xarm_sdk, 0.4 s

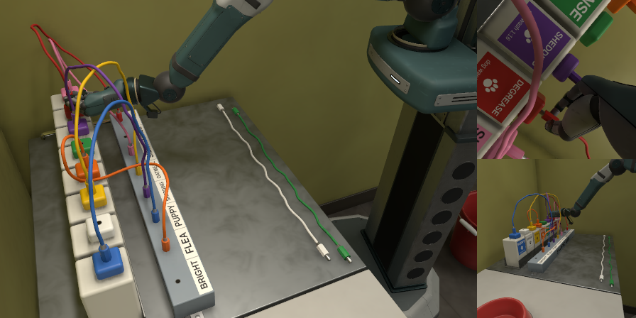R 882 -55 201, 78 -62 -8, 62 78 1, 1, tips 14 36 123, 16 60 125, 7 45 62. Base. Camera 636 862 726, -13 -76 -64, -99 16 1
arm.set_servo_cartesian([881.7, -54.7, 201.2, 171.9, 85.5, 133.3])
arm.set_gripper_position(9)
arm.move_thumb(13.6, 36.4, 123.4)
arm.move_index(15.6, 59.8, 124.8)
arm.move_middle(6.6, 45.0, 62.1)
base.move(0.0, 0.0, 0.0)

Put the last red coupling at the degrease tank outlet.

arm.set_servo_cartesian([881.9, -54.9, 191.0, 167.8, 85.9, 129.1])
arm.set_gripper_position(0)
arm.move_thumb(16.9, 57.6, 114.8)
arm.move_index(20.7, 35.7, 114.7)
arm.move_middle(6.5, 45.0, 62.2)
base.move(-0.2, 0.0, 0.0)
